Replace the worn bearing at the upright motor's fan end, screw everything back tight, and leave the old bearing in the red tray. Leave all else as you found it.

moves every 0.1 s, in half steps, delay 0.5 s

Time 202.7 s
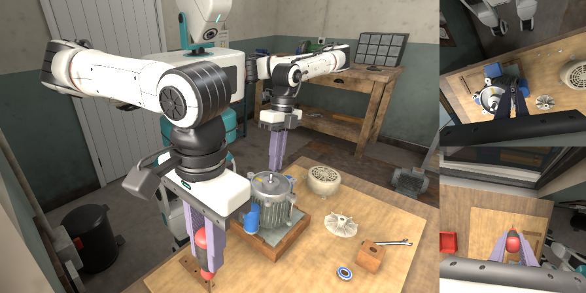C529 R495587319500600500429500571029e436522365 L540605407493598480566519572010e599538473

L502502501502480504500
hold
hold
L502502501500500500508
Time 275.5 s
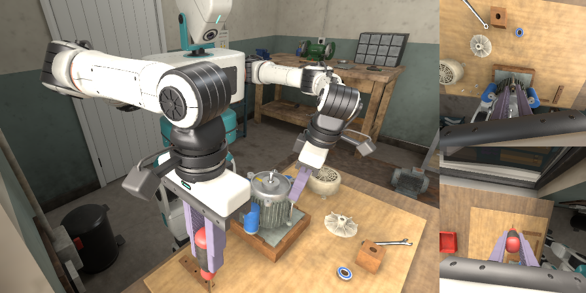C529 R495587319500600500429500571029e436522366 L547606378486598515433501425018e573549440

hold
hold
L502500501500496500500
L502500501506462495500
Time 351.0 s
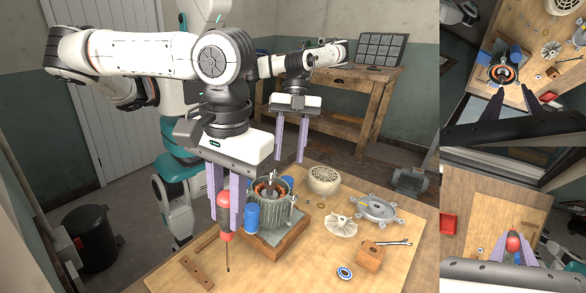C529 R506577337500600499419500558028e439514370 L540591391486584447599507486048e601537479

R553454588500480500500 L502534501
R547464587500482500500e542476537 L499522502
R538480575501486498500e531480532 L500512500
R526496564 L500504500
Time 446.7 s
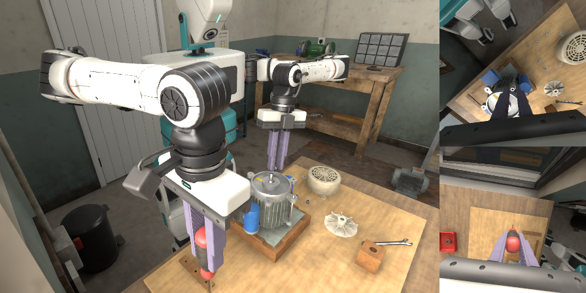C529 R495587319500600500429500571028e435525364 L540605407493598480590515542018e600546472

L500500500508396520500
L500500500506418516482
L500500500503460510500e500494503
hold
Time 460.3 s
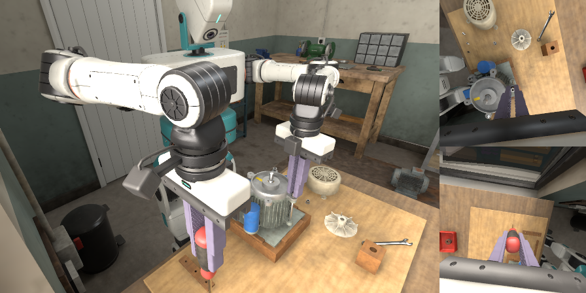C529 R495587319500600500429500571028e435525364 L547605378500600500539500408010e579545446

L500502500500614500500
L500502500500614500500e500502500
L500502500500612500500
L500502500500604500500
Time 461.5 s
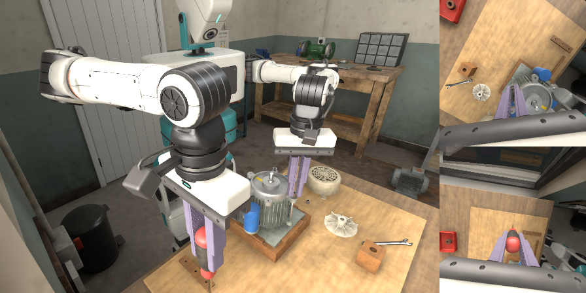C529 R495587319500600500429500571028e435525364 L547605377500600500400500507010e578547445

hold
L500498500500490500500
L500498500502452501500e500492503
L500498500503414502500
L499498502504396501500
L499500502504392501500
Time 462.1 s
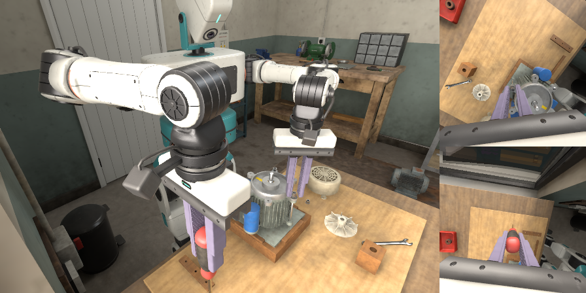C529 R495587319500600500429500571028e435525364 L547605377500600500400500507018e579548445

L500502500504392501500e498496499
L502502501507392500500
L500500500507392500500
L500500500507392497500e497498498
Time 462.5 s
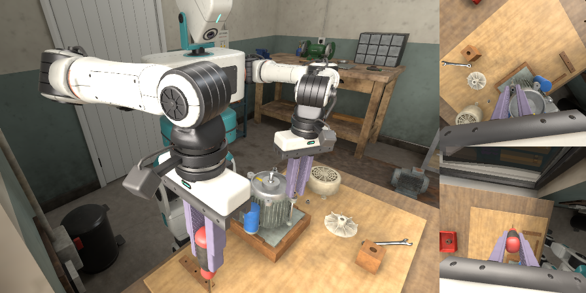C529 R495587319500600500429500571028e435525364 L547605378498600502412499453018e578547445

L500500500508392499500
L500500500508392499500e497494498
L500500500510392497500
L500500500511392495500
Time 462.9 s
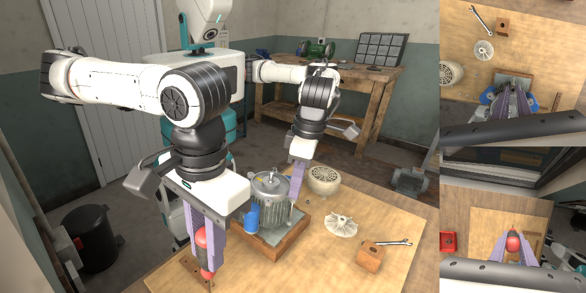C529 R495587319500600500429500571028e435525364 L547605378496600504475503403018e578547444

L499500502511392495500
L500502500511394495500e495490497
L500500500511394495500
L500500500512392494500
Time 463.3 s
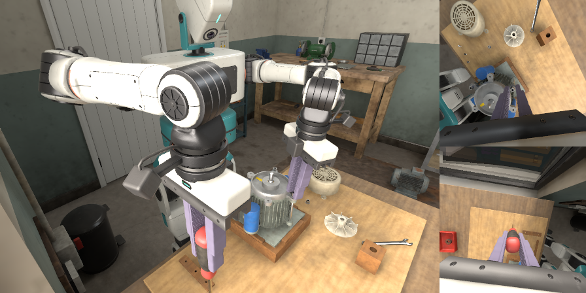C529 R495587319500600500429500571028e435525364 L547605378494600506554508417018e577546444

L500500500513392492500
L500502500515394493500
L500502500515394493500e496492499
L499500502513394492500
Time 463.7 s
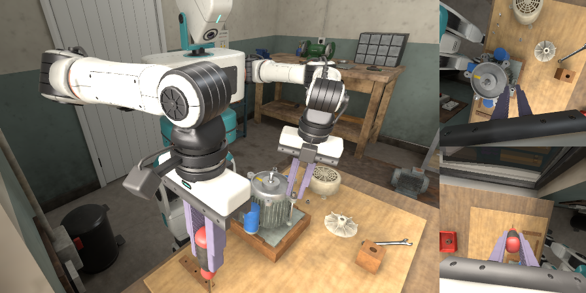C529 R495587319500600500429500571028e435525364 L547605378492599508598510484018e576545443

L500498500514392490500
L500500500517392490500
L500502500517394490500e494494498
L500502500517394490500
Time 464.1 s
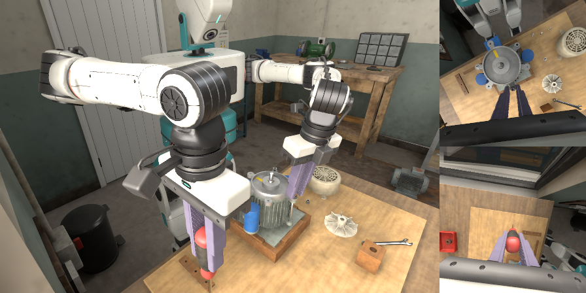C529 R495587319500600500429500570028e435525364 L547605378489599511579502562018e575544443

L500500500518394488500
L500500500515402489491
L500500500510440493500e499492504
L500500500504480498500
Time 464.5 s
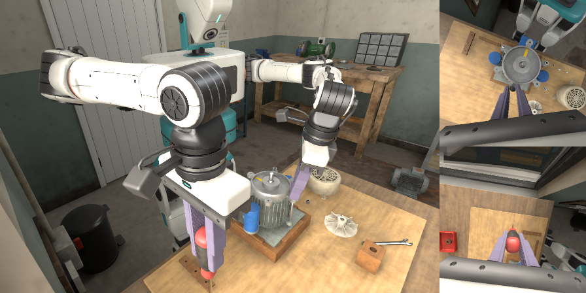C529 R495587319500600500429500571028e435525364 L547605378487598513508488599018e573543442

L500500500
L500500500499508502500
L500500500493546507500
L500500500486586512500
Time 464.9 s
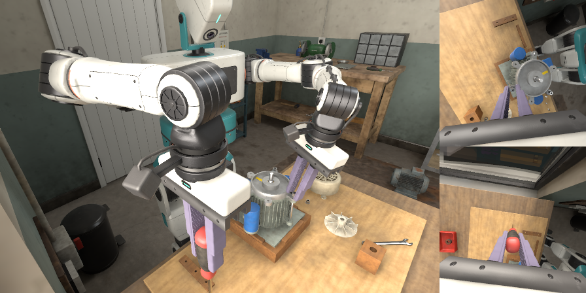C529 R495587319500600500429500571028e435525364 L547605378485598515445479581016e572542441

L500500500484602516500
L500500500484604516500e501506498
L500500500484606516500
L500500500484606516500
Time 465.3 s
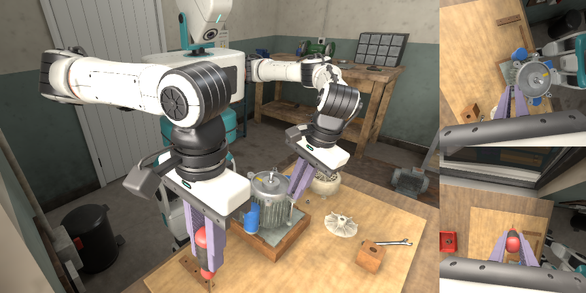C529 R495587319500600500429500570028e435525364 L547605378485598515457480588011e573543441

L500500500486606517500e497504498
L500502500484606516500
L500500500484606516500
L500500500484606516500
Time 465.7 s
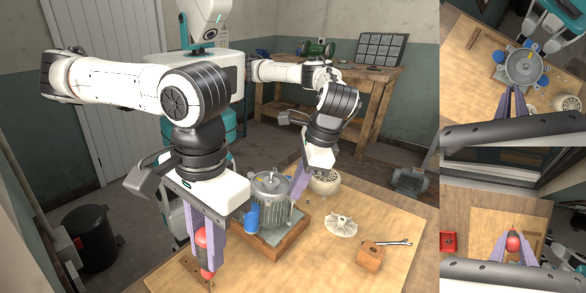C529 R495587319500600500429500570028e435525364 L547605378485598514535492593010e573545441

L500500500484606516500e500504500
L500500500484606516500
L500500500484606516500
L500500500483606517500e501502498
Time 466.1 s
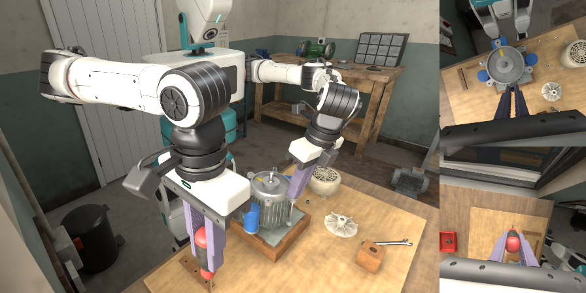C529 R495587319500600500429500571028e435525364 L547605378485598515592508539010e573546441

L500502500483606517500
L500502500484606516500
L500502500484606516500
L500502500484606516500e500502497
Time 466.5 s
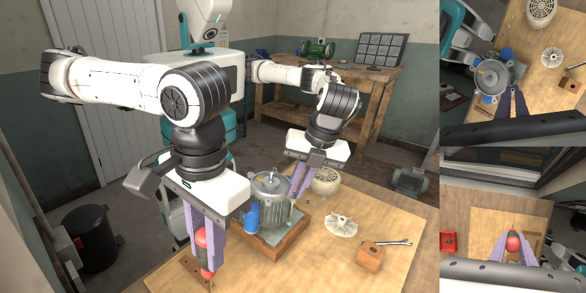C529 R495587319500600500429500571028e435525364 L547605378486598515589519459010e573548441

L500502500484606516500
L500502500484606516500
L500502500484606516500
L500500500484604516500e500500497
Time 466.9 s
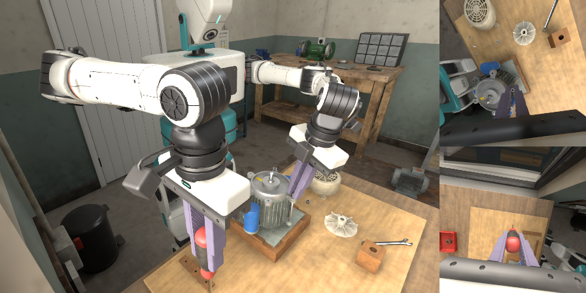C529 R495587319500600500429500571028e435525364 L547605378485598515528518406010e573549441

L500500500484606516500
L500500500484606516500
L500500500484606516500
L500500500484598516500e501500498
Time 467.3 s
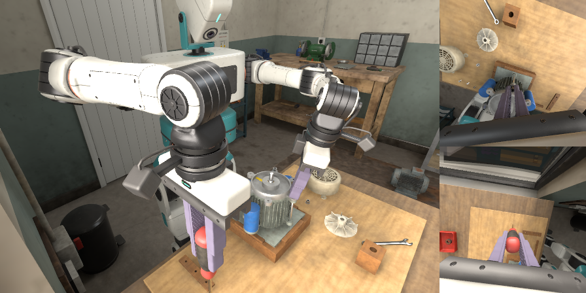C529 R495587319500600500429500570028e435525364 L547605378485598515449505414010e573550441

L500500500490560510500
L500500500497520505500
hold
L500500500500500500500
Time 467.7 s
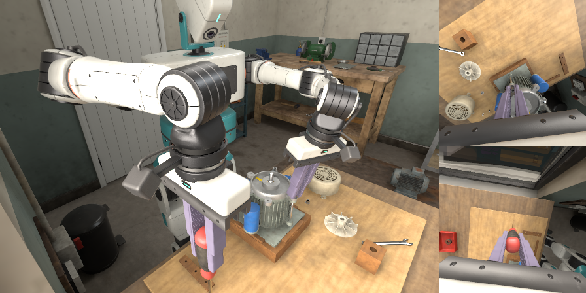C529 R495587319500600500429500571028e435525364 L547605378486598515403489478010e572551440

L500500500500500500508
hold
hold
hold
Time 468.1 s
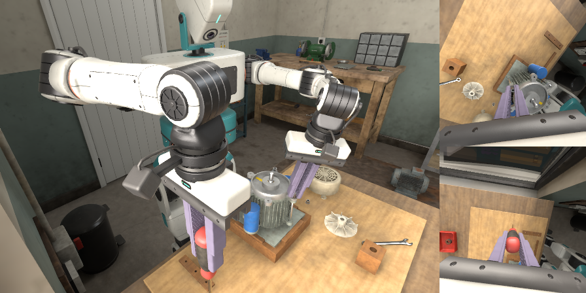C529 R495587319500600500429500571028e435525364 L547605378485598514401484505010e573550441

L500500500501492498500
L500500500507456493500
L500500500514416488500
L500500500515398486500e501494498
L500500500516394484500
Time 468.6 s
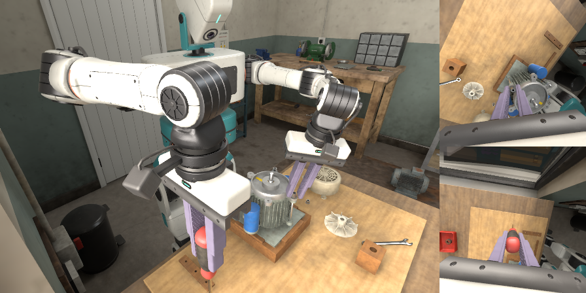C529 R495587319500600500429500570028e435525364 L547605378485598514401484505018e573550441

L500500500516394484500
L499500502516394484500e502494501
L500500500516394484500
L500500500516394484500
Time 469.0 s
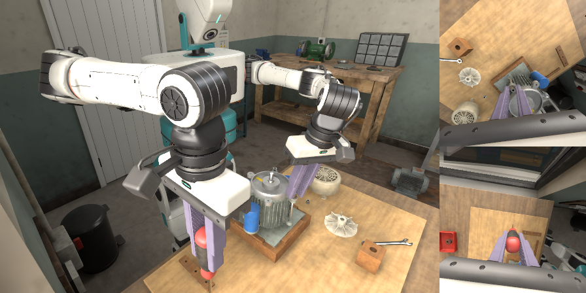C529 R495587319500600500429500570028e435525364 L547606378485598515412494453018e573550441

L500500500516394484500
L500500500516394484500e500490500
L500500500518394486500
L500498500516394484500
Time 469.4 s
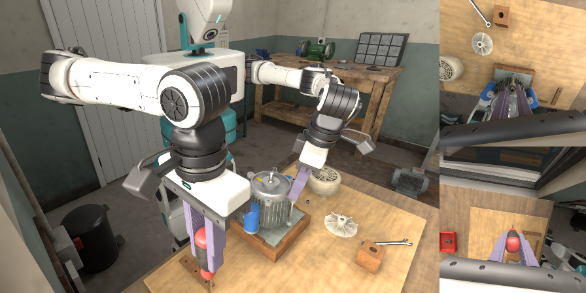C529 R495587319500600500429500571028e435525364 L547606378485598514474510404018e573549441

L499500502516394484500
L500500500516394484500e500492500
L502500501518394486500
L500500500516394484500
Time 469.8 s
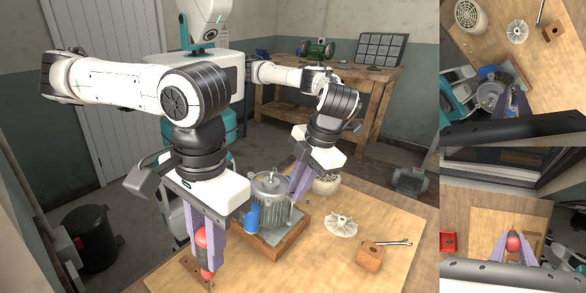C529 R495587319500600500429500571028e435525364 L547605378485598514553520418018e573548441

L500502500516394484500
L500500500516394484500e500490503
L500500500516394484500
L500498500516396484500
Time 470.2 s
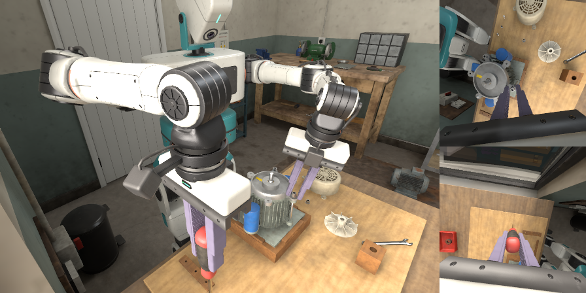C529 R495587319500600500429500570028e435525364 L547605378485598515597517485018e573547441

L500500500518396486500
L500500500516394484500e501490506
L499500502516394484500
L500498500516394484500
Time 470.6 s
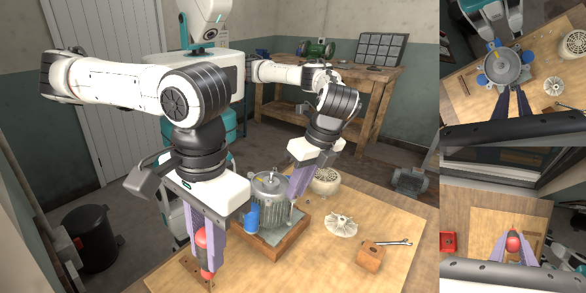C529 R495587319500600500429500571028e435525364 L547606378486598514578502562018e573545441

L500500500516394484500e500492503
L500500500513402485491
L500500500509440491500
L500500500504478498500
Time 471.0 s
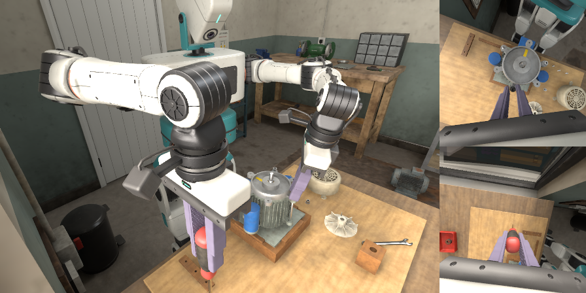C529 R495587319500600500429500571028e435525364 L547606378485598515509486599018e572544441

hold
hold
hold
L500500500497508500497
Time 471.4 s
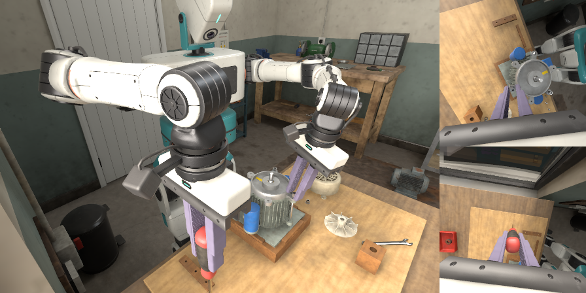C529 R495587319500600500429500570028e435525364 L547605378485598515445480581018e572543441

L500500500493546507500
L500500500488586514500e498504499
L500502500484602516500
L500502500484606516500
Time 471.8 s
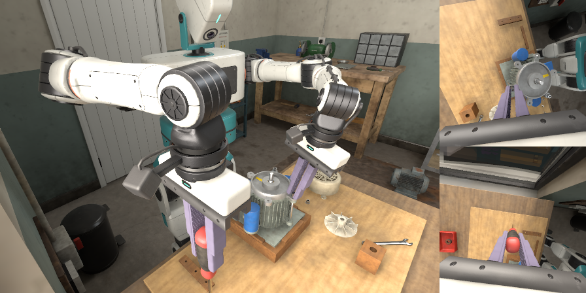C529 R495587319500600500429500570028e435525364 L547605378485598515443479580011e572543441

L500502500484606516500e500508497
L500502500484606516500
L500502500484606516500
L501502498484606516500e498506496
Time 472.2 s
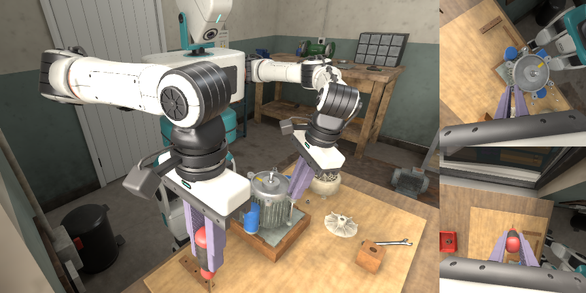C529 R495587319500600500429500571028e435525364 L547605378485598514495485599010e573544441

L501500498484606516500
L501500498484606516500
L501500498484606516500e498502499
L500500500483606517500
